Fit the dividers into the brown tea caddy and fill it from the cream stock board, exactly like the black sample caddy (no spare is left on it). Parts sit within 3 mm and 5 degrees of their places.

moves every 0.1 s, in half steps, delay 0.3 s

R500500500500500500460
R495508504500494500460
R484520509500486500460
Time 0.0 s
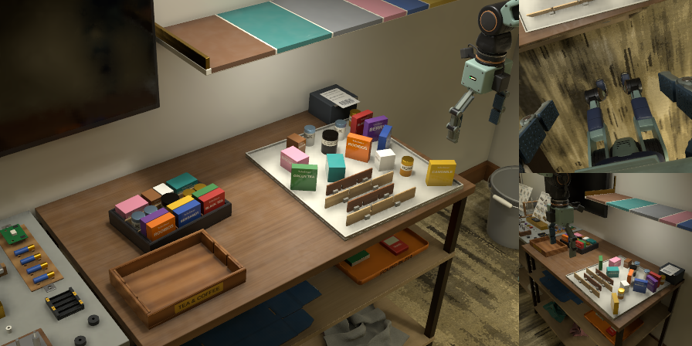C535 R629711602501600500580500559138e671601536

R475532516500476500460
R468542520500468500460
R467546522500464500460
R465546523502464499460
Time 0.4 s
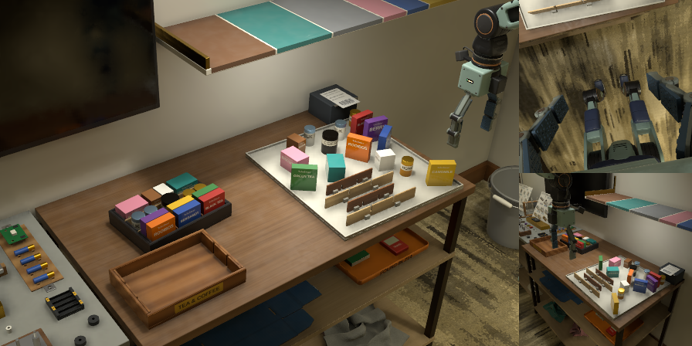C535 R626714603501600499576500565108e669601538

R465544523502464501460
R466546521501462502471
R469544522501464502500
R468542520502464499500
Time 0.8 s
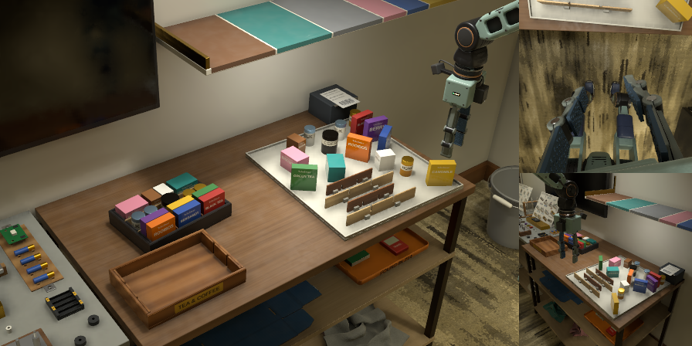C535 R619724608501600500556500583049e662604548

R466542521502464499500
R466544521501462502500
R469544522501464502500
R468542520501464502500
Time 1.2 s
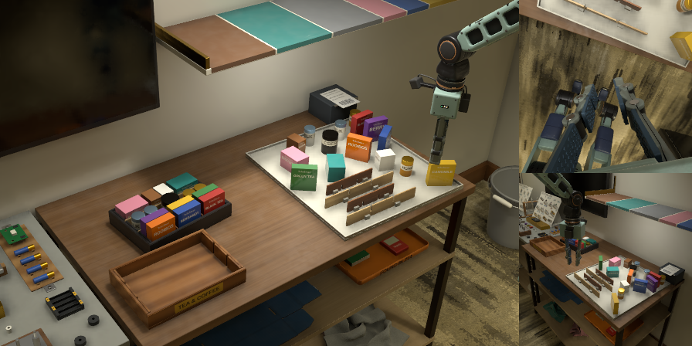C535 R612734612501600500530500595028e656609557

R466542521502464499500
R466544521502464499500
R466544521501464502500
R469542522501464502500
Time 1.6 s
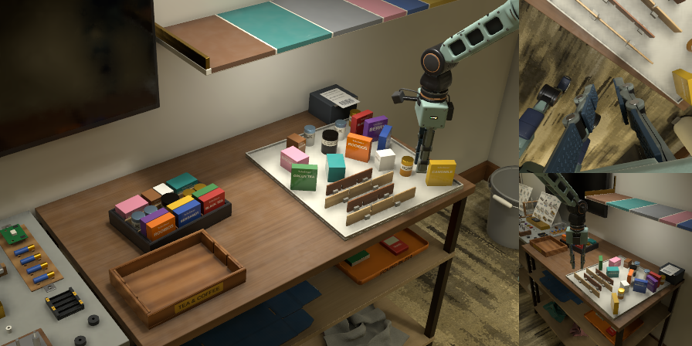C535 R605743617500600499502501600028e650615567

R469544522501464502500
R465550523502462499500
R465552521502464499500
R466554521501466502500
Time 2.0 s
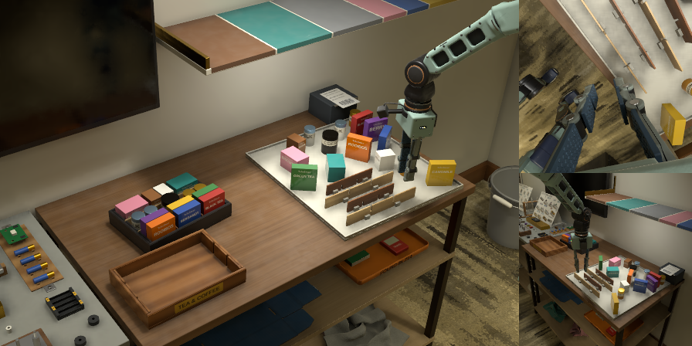C535 R597753621500600499475501597028e645623575

R474552518501472502500
R481550512501480502500
R489534505502490501500
R497514503
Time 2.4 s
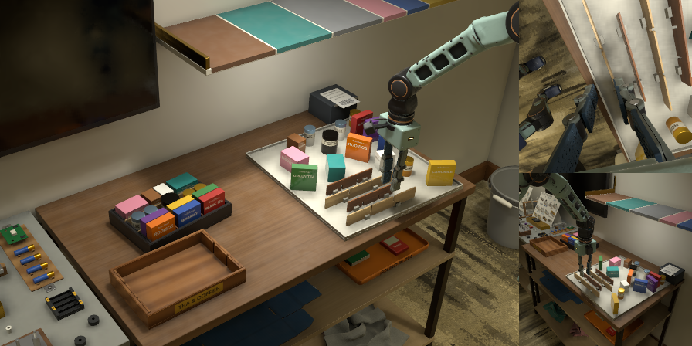C535 R590765626500600499450501587028e640634584

hold
R500500500500500500500
hold
hold
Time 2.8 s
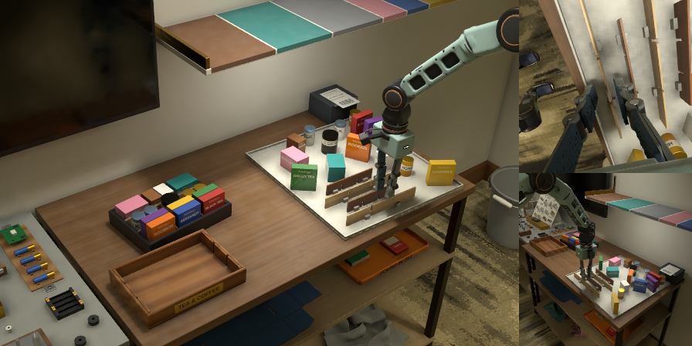C535 R588770627500600500444500583028e637640587

R499514498
R499538496498498501500
R499550496
R498546499
R499528498
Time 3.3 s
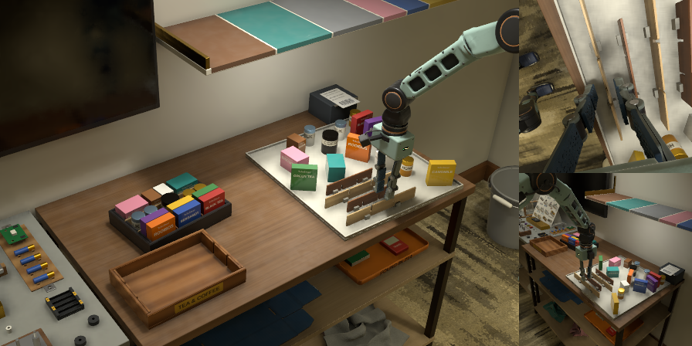C535 R588773627500600500444500583028e637641587

R500512500
hold
R500500500500500500472
hold
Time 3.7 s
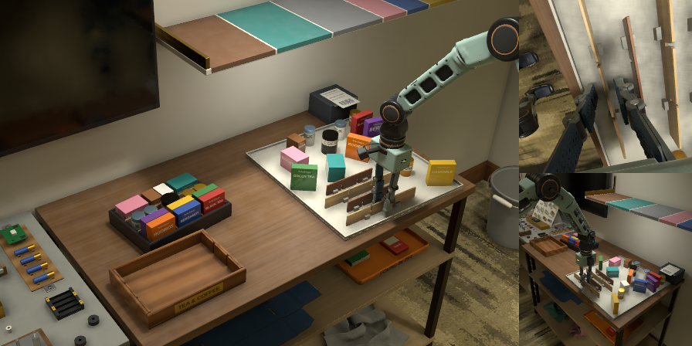C535 R588781627500600499443501582028e635647590

hold
hold
hold
hold
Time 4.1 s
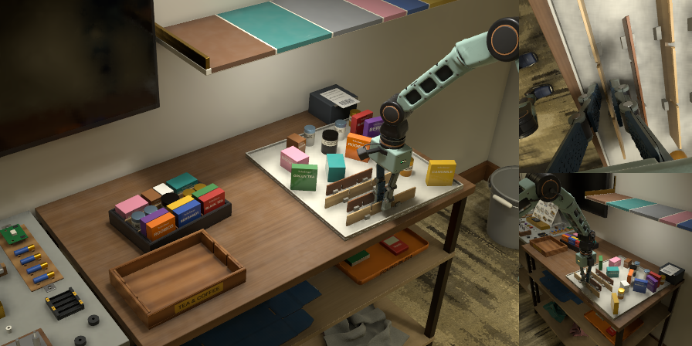C535 R588781627500600499443501582010e635647590

hold
hold
R500472500
R496446495
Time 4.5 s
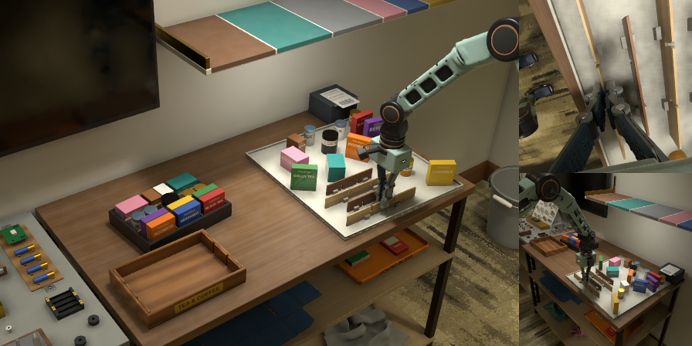C535 R588781627500600499443501582002e635647590

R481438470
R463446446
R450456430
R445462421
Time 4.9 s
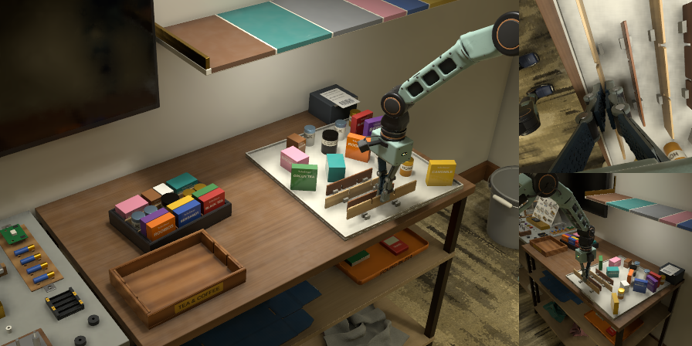C535 R587774625499600499443500582002e636643588

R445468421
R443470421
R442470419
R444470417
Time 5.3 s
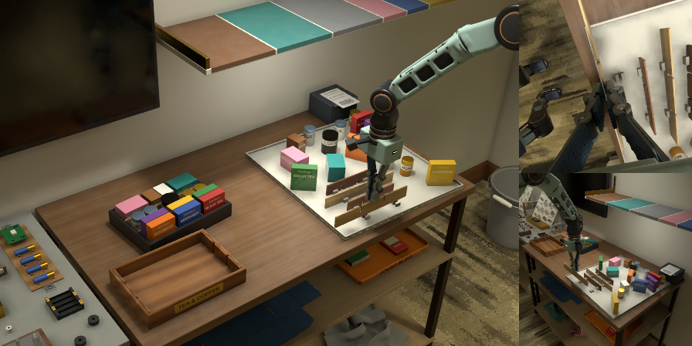C535 R576764610500600500443500582005e632635579

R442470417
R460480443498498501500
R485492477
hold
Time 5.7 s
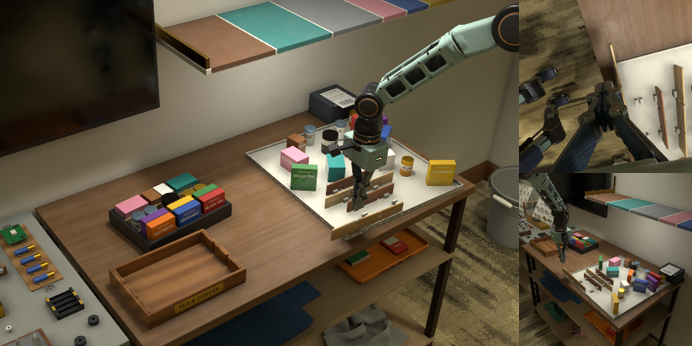C535 R564757592500600499443501582000e627631569

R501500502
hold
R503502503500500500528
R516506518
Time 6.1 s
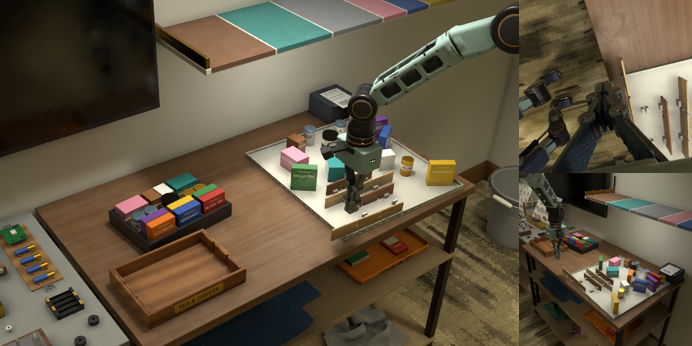C535 R560755587500600499443501582000e625630566

R530514539499500502500
R543520560499502504500
R552526568499502504500
R554532569497500505500
R548536563
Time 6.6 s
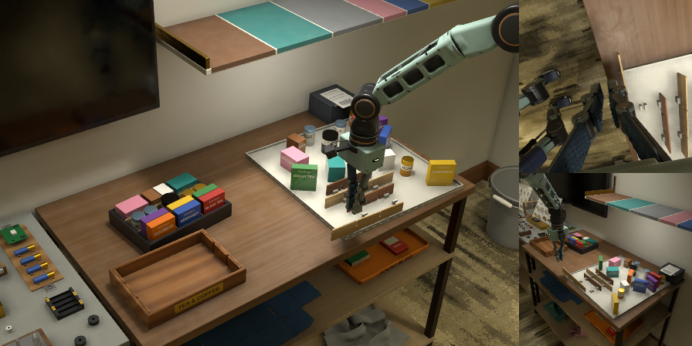C535 R563757591499600498443501582016e627630568

R535538546499502502500
R518532524
R510520512
hold
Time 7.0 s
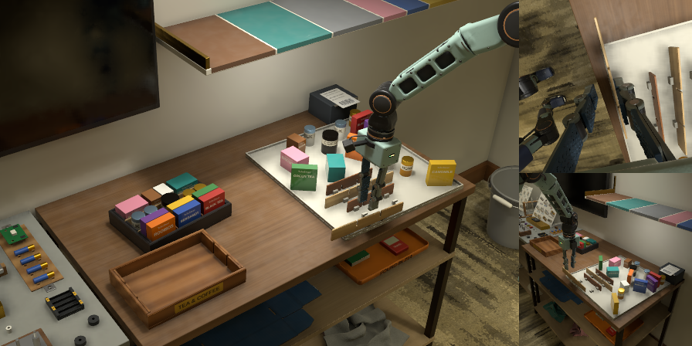C535 R575764606496600497443500582028e633633578

hold
hold
R495526497501500498500
R493550498503498497500
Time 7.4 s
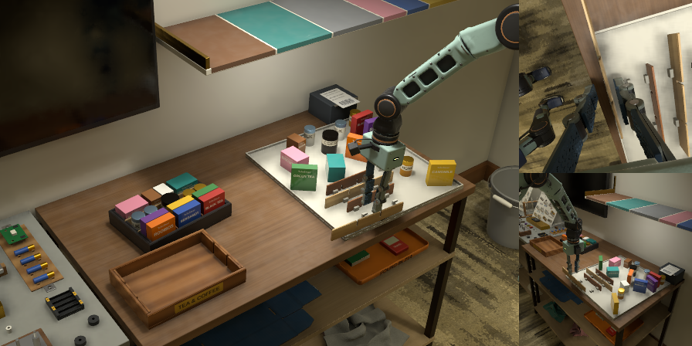C535 R577768609495600496444500583028e634636581

R496554499
R498542499
R500524500
R500508500500500500500
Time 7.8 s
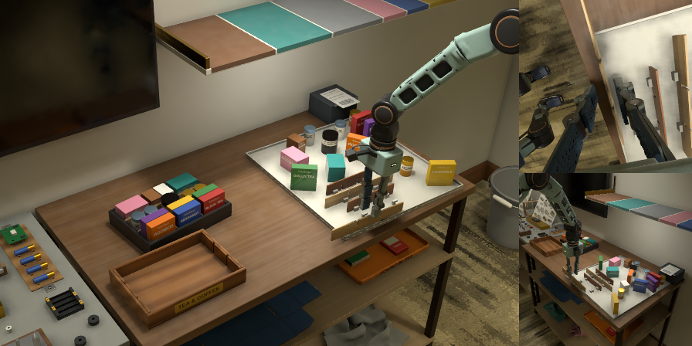C535 R576774609497600497443500582028e631639581

hold
R500498500500500500472
hold
R500500500
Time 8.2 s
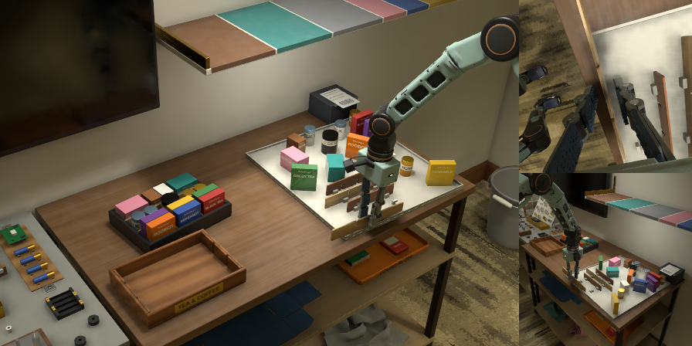C535 R576780608497600498443500582028e628643583

hold
hold
hold
hold
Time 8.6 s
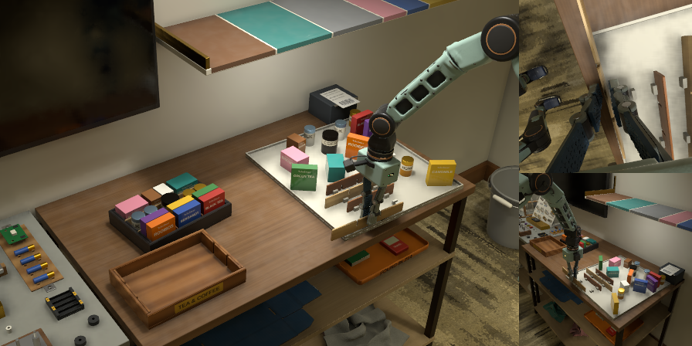C535 R576779608497600498443500582008e628643583

hold
hold
hold
R500472500
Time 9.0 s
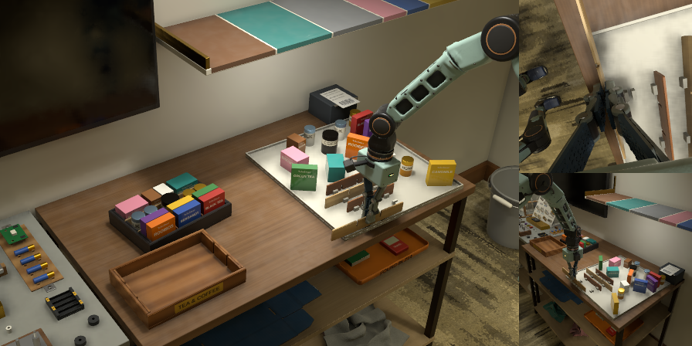C535 R576780608497600498443500582002e628643583

R497444497
R484426475
R467426453
R451438433
R443452421
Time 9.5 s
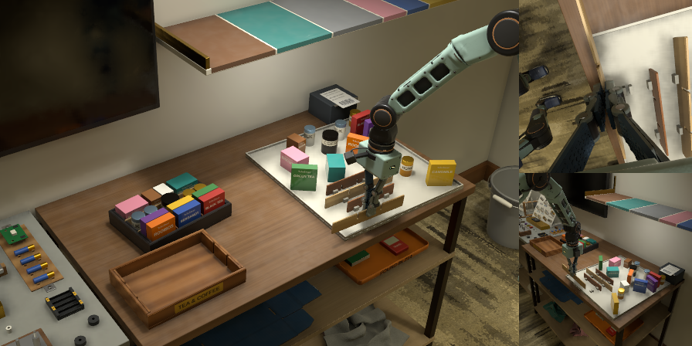C535 R575772608497600498443500582002e630639581

R442462417
R439464416
R439466414500498500500
R439466416
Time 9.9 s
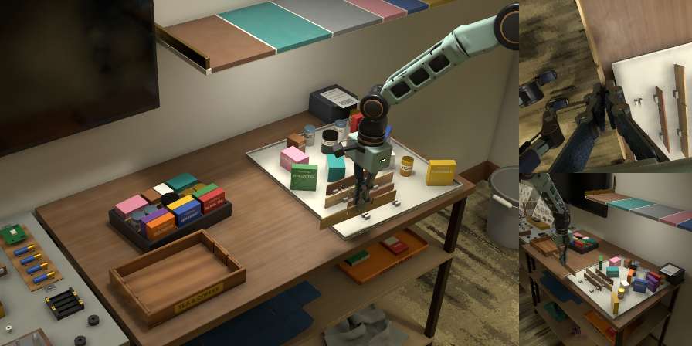C535 R565759593497600498443500582002e629631571

R441466415
R442466417
R442466417500500500500
R442466417499498498500
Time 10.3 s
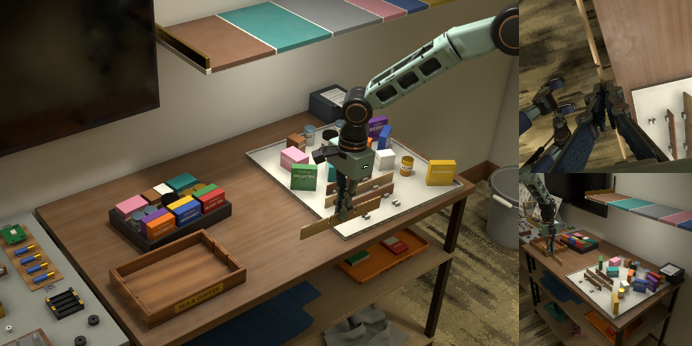C535 R552751574497600499442500582002e623629561

R442468417
R440466418
R441466415
R445468421
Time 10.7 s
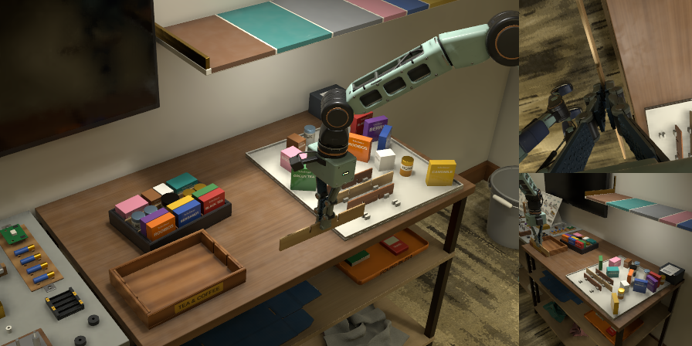C535 R539744556499600499442500581002e617630552

R456474436
R467482453500498500500
R482490476
hold
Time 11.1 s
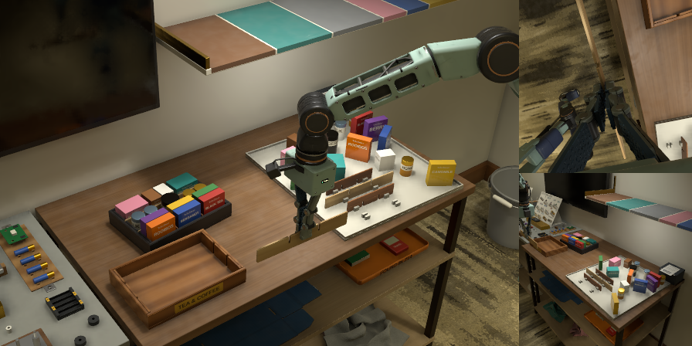C535 R527737539499600499442500581002e610634543

hold
R500500500
hold
B504503500
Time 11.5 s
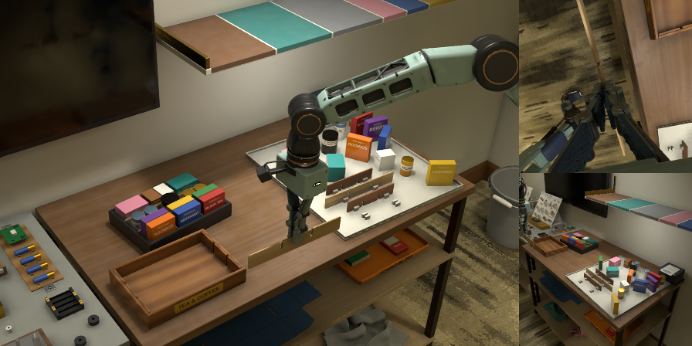C535 R524735534499600499441500581002e607637539

B510509500
B518515500
B525521500
B530525500
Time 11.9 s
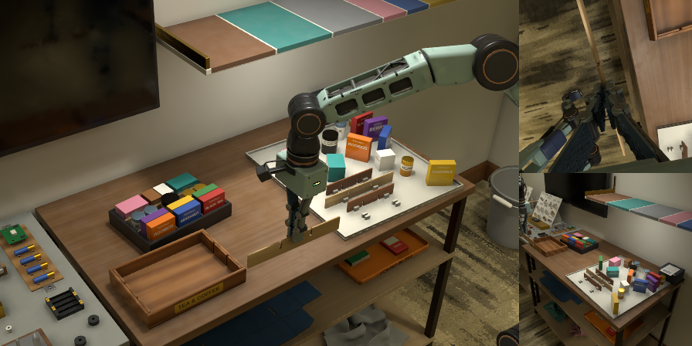C535 R522735535499600499441500581002e607637540

B535529500
B538532500
B540534500
B541535500
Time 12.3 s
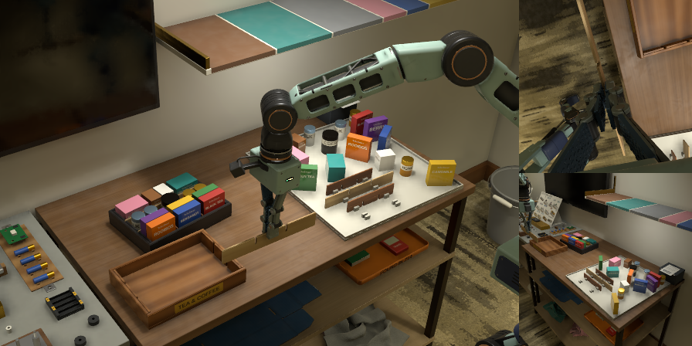C535 R508735538499600499441500581002e594637543

B540534500
B538532500
B535530501
B530526501
